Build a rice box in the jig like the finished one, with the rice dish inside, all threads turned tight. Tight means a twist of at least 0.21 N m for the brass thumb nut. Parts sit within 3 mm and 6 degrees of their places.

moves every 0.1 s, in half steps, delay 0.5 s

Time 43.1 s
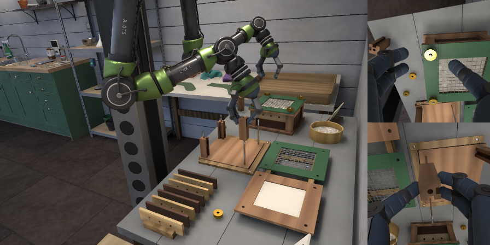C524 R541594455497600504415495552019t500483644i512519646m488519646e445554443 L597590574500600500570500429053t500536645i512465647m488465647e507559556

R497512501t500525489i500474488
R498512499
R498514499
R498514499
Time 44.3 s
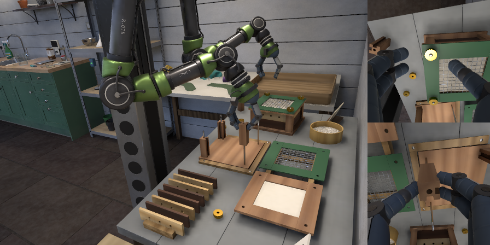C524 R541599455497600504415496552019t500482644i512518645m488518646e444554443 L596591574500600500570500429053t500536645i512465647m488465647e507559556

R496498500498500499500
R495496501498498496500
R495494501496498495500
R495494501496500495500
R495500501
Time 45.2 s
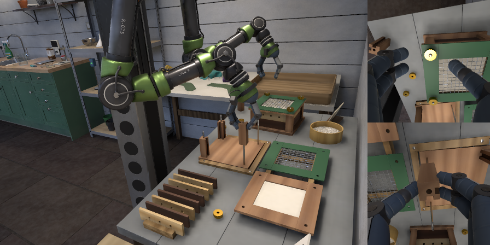C524 R540598455499600502414498552020t500482644i512518645m488518646e443553442 L597590574500600500570500429053t500536645i512465647m488465647e507559556

R498504499
hold
hold
hold
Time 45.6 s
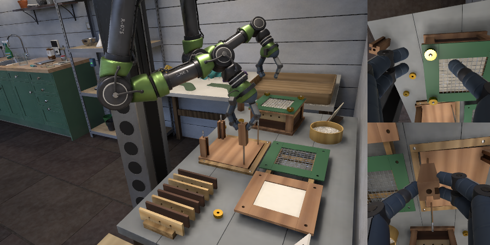C524 R540600456500600501414499552020t500482644i512518645m488518646e443553441 L597590574500600500570500429053t500536645i512465647m488465647e507559556

R500516500499500502500
R502532501495500504500
R504552500
R504562500497500505500
R503570499
R500570500
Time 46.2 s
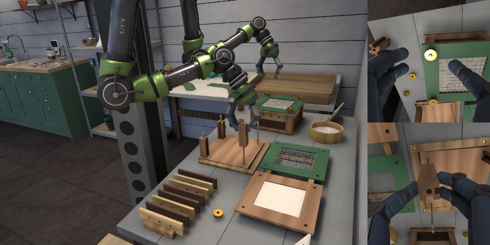C524 R540600455500600501414499552020t500482644i512518645m488518646e443553441 L596590574500600500570500429053t500536645i512465647m488465647e507559556

R498562499
R498548499
R497530501
hold
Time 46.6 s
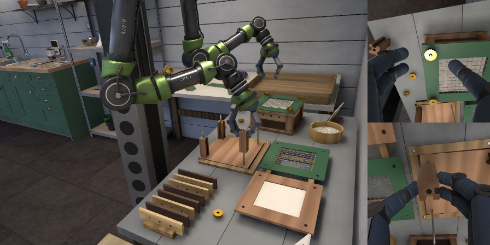C524 R541608456497600499414498552020t500481644i512518645m488518646e444554441 L596590574500600500570500429053t500536645i512465647m488465647e507559556

hold
hold
Rt500520491i500481492m500481492 L495504509507510500500t500496500i500504500m500504500
R498498499t500507498i500493498m500493498 L492510516517522499500t500495500i500505500m500505500
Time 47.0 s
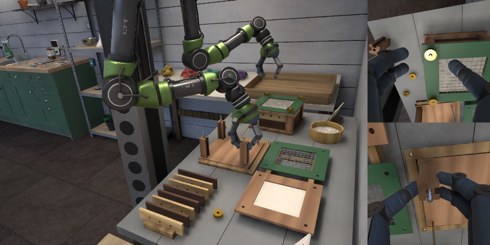C524 R541619456496600499415497552020t500481644i512518645m488518646e446554442 L596590574500600500570500429053t500536645i512465647m488465647e507559556

Rt500499500i500501500m500501500 L491518527530540497500t500495500i500505500m500505500
Rt500498500i500502500m500502500 L490522536540552496500t500496499
Rt500497500i500503500m500503500 L493520543544562496500t500487497i500510498m500510498
R498494499t500497500i500504500m500504500 L495516544546566497500t500496499i500504499m500504499
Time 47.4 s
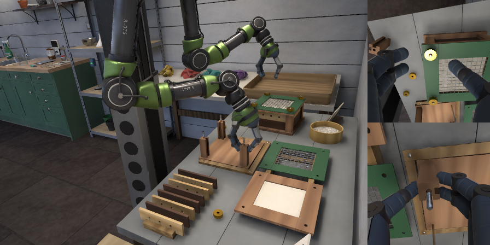C524 R541620456496600499415497552020t500481644i512518645m488518646e446554442 L596591574500600501569500428053t500535645i512466647m488466647e507559556

R497474501t500492500i500508500m500508500 L500512542546570497500t500502501i500499500m500499500
R497446501i500507501 L503508542546572497500i500496501
R497414501498502499500m500505501 L506504536543574498500
R498392496 L506502532542574500500
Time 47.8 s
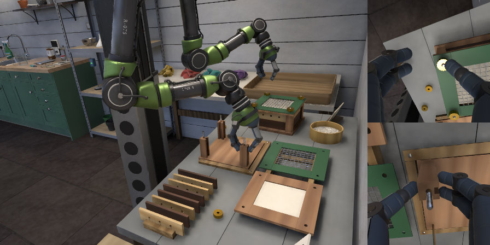C524 R541620456496600499415497552025t500478645i512521646m488520646e446554442 L595594580505598520548516413039t500528644i512472646m488472646e506559555

R497392482500510500500 L508500526539574500500
R497408463500518500500t500499501i500501500 L509498524538574502500
R495436431500534500500 L509496520537576504500
R492460404501546498500 L508496514536576506500
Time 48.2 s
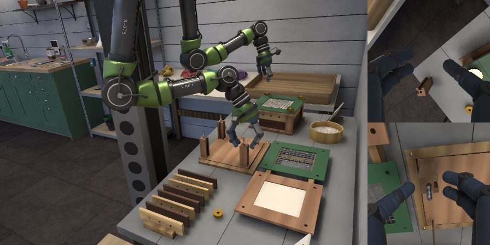C524 R541615456496600499415497552039t500472645i512527646m488527646e445554442 L596596587518590539515537408040t500529645i512472646m488472646e505559555

R491478375499560497500 L505498508536578510500
R490486358499570497500 L501500503534578513500
R489490348498576499500 L497504501533578515500
R489490344498578499500 L492506498529576518500
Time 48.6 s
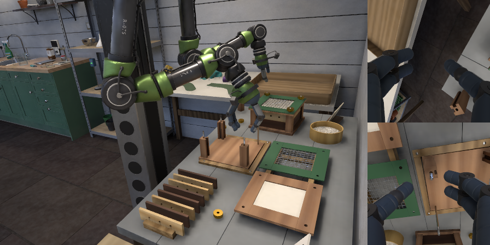C524 R541597450497600499420498560042t500470646i512529647m488529647e445554444 L599595593539579547472559424041t500530645i512471647m488471646e501559554

R488490341497578498500 L487512494529576522500
R488490341497578498500 L481514493527576525500
R488492346497576498500 L475518492525576529500
R490492354496570500500 L469522493523574532500
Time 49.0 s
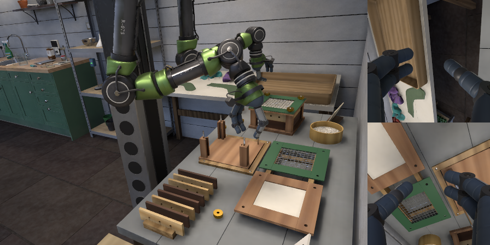C524 R540594431498600501443498582042t500469646i512529647m488529647e446555450 L600595594553573542443568453041t500530645i512471647m488471646e499559553

R492494378496560500500 L460526492520574536500
R493494407497546501500 L453530493520572540500
R494496445497528501500 L445532495515570544500
L438532495513570548500
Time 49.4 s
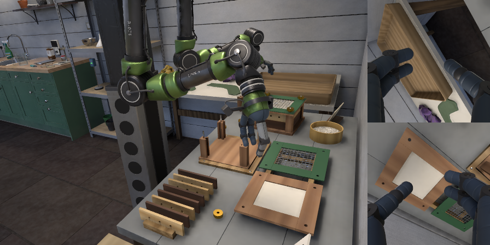C524 R538592402500600502491498600042t500469646i512529647m488529647e461558456 L597598592560576526422562501041t500530645i512471647m488471646e496558552

R497498493 L431532498511568551500
L427532500508566552500
L425528501507560554500
L426526502503554553500
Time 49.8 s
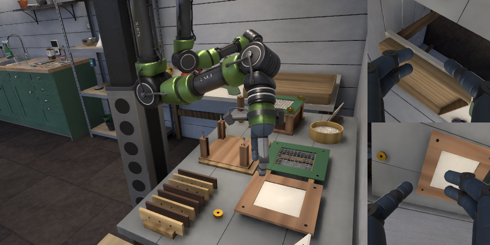C524 R537591384500600501520499598042t500469646i512529647m488529647e473559450 L590603591550586512419541542041t500530645i512471647m488471646e495558551

L435518503502544548500
L449512504501534538500
L467506504500520523500
hold
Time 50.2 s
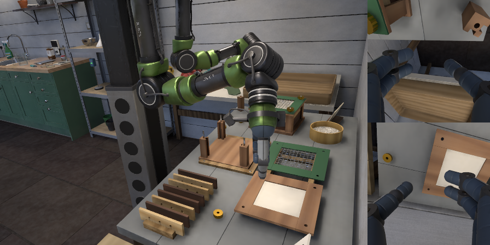C524 R536591383500600500522500598042t500469646i512529647m488529647e473559450 L578609590525597502433515573041t500530645i512471647m488471646e493558551

hold
L497500501
hold
hold
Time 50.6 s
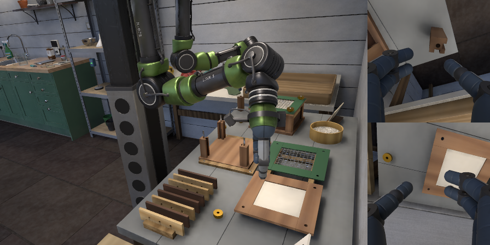C524 R536591383500600500522500598042t500469646i512529647m488529647e473559449 L568612591501600500449500586041t500530645i512471647m488471646e493558551

L492514502
L486528503
L484542504501498498500
L486548503
L492546502
L495538501
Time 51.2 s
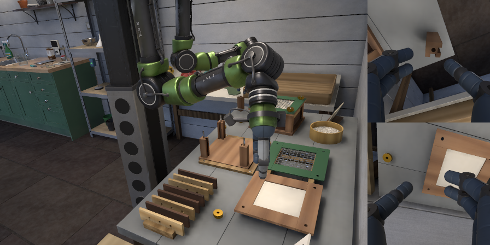C524 R536591383500600500522500598042t500469646i512529647m488529647e473559450 L567612591500600500450500587041t500530645i512471647m488471646e493558551

L497524501
hold
hold
hold
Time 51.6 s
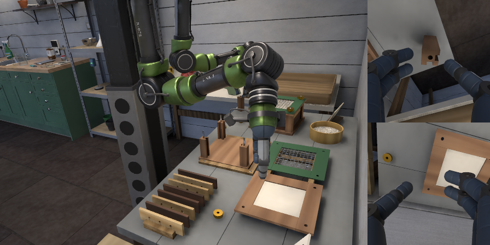C524 R536591383500600500522500598042t500469646i512529647m488529647e473559450 L565619592500600500450500586041t500530645i512471647m488471646e492558551

Lt500496500i500504500m500504500
Lt500488500i500512500m500511500
Lm500511500
Lt500496499i500503499m500503499
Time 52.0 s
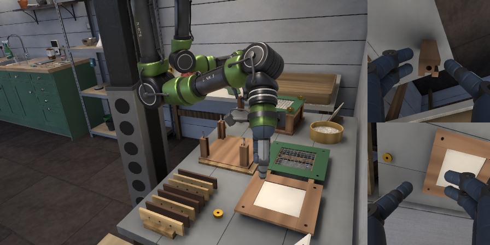C524 R536591383500600500522500598042t500469646i512529647m488529647e473559450 L565623592500600501450500586041t500530645i512471647m488471646e492558551

Lt500486495i500511497m500511497
Lt500477489i500518493m500518493
L497496501t500471485i500524490m500524491
L497480501i500524490
L500462500499498497500m500524490
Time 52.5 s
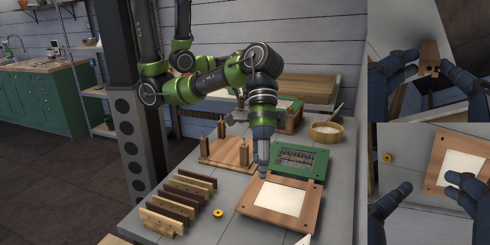C524 R536591383500600500522500598042t500469646i512529647m488529647e473559450 L565623592500600501450500586023t500520646i512480647m488480646e492558551

L514458499499490490500
L533464496500480481500t500474487
L556464489498466468500
L575456484497456458500
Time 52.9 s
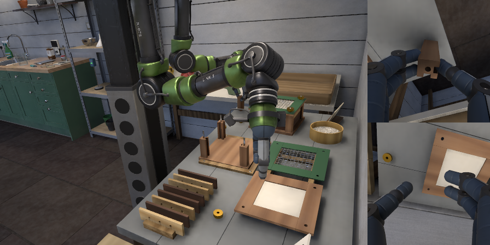C524 R536591383500600500522500598042t500469646i512529647m488529647e473559450 L565622592500600501450500586018t500516643i512482646m488481646e492558551

L588444478494446452500
L593436474492442448500
L592428464488440446500
L589426453484440446500
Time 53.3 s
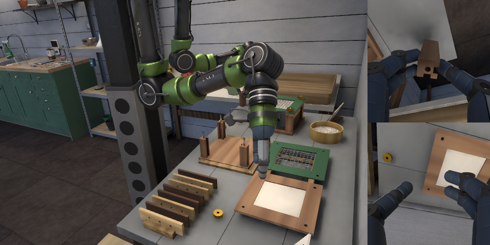C524 R536591383500600500522500598042t500469646i512529647m488529647e473559450 L570616591510600501441505581018t500517643i512482646m488481646e492558551

L583422440480438448500
L577422427473438451500t500475488
L565422408469440455500
L553428392463442461500
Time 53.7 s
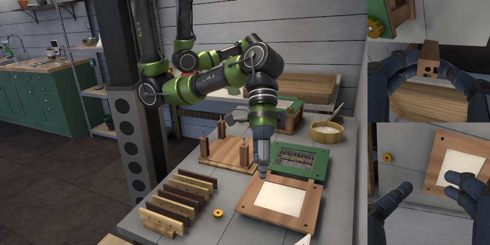C524 R536591383500600500522500598042t500469646i512529647m488529647e473559450 L586606586538593505423528558018t500517643i512482646m488481646e496558552

L535438376458444470500
L518450366453448477500
L499462359452454487500
L482474356453458497500
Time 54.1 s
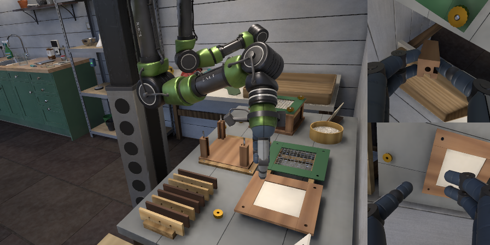C524 R536591383500600500522500598042t500469646i512529647m488529647e473559450 L601592574560579511421557523018t500517643i512482646m488481646e498558554

L465486357454462507500
L451496361457464514500
L438504367460466520500
L428510372463468527500
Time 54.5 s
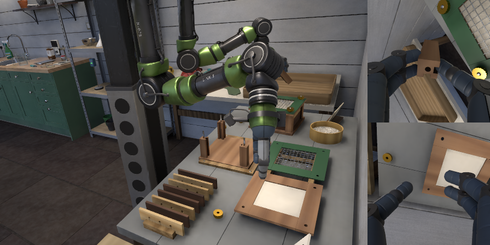C524 R536591383500600500522500598042t500469646i512529647m488529647e473559450 L606583552568572513430569483018t500517643i512482646m488481646e499558556

L418514380468468534500
L409518387471468541500t500476489m500523490
L400520395475468546500
L393520403479468550500
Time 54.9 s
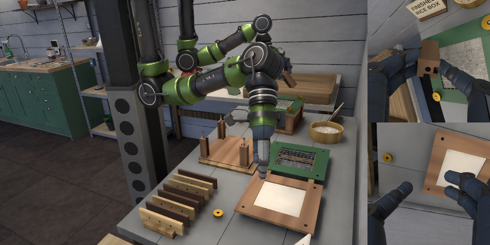C524 R536591383500600500522500598042t500469646i512529647m488529647e473559450 L598581528561579509434557451018t500517643i512482646m488481646e500559557

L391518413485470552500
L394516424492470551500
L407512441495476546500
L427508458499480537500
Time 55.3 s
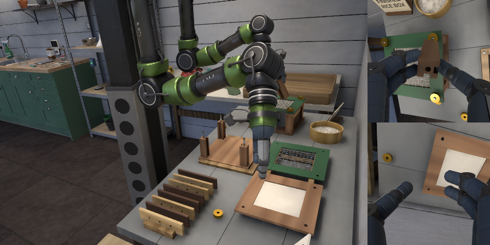C524 R536591383500600500522500598042t500469646i512529647m488529647e473559450 L583584508541591504436532431018t500517644i512482646m488482646e502559558

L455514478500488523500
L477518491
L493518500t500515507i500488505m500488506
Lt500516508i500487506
